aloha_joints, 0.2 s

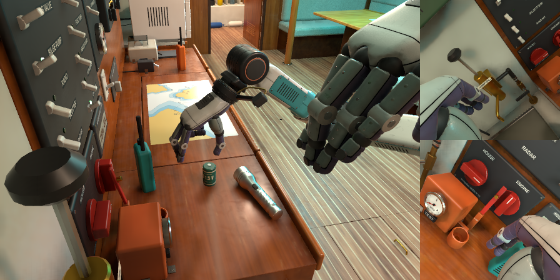R joints 66 59 -22 86 67 -85 2, 613 -432 136, 7 3 -100, 99 14 7, 72, tips 15 4 122, 24 92 122, 7 91 123, -9 31 78, -18 32 71. L joints 140 9 -84 75 93 -98 67, 516 -74 381, 0 0 -100, -100 0 0, 93, tips 15 10 122, 21 -103 119, 4 -105 123, -13 -106 119, -28 -102 98. Torso joints 279. Camera 698 120 520, -17 -83 -53, -98 20 -1
[2.446, 0.152, -1.465, 1.314, 1.625, -1.707, 1.170, 1.00, 0.015, 0.010, 0.122, 0.021, -0.103, 0.119, 0.004, -0.105, 0.123, -0.013, -0.106, 0.119, -0.028, -0.102, 0.098, 1.159, 1.034, -0.392, 1.507, 1.173, -1.489, 0.036, 0.78, 0.015, 0.004, 0.122, 0.024, 0.092, 0.122, 0.007, 0.091, 0.123, -0.009, 0.031, 0.078, -0.018, 0.032, 0.071, 0.279]

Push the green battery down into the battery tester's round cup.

[2.447, 0.152, -1.465, 1.312, 1.625, -1.708, 1.169, 1.00, 0.015, 0.010, 0.122, 0.021, -0.103, 0.119, 0.004, -0.105, 0.123, -0.013, -0.106, 0.119, -0.028, -0.102, 0.098, 1.003, 1.153, -0.306, 1.543, 1.280, -1.381, -0.009, 0.71, 0.015, 0.007, 0.122, 0.024, 0.087, 0.123, 0.007, 0.087, 0.123, -0.009, 0.031, 0.078, -0.018, 0.032, 0.071, 0.278]
